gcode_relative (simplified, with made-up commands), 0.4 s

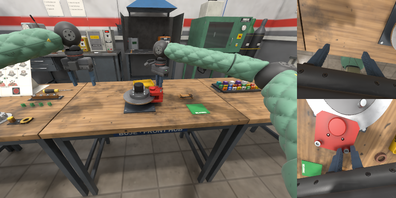R 786 -142 121, 0 0 -100, 87 50 0, 20. L 683 259 191, 0 0 -100, -6 -100 0, 80. Base. Head -6 31. Camera 152 -8 409, 85 -9 -53, -10 -99 0

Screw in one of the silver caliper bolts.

T1 G91 G1 X-0.7 Y-0.2 Z0.4 A0.0 B-0.2 C46.0 S19.8
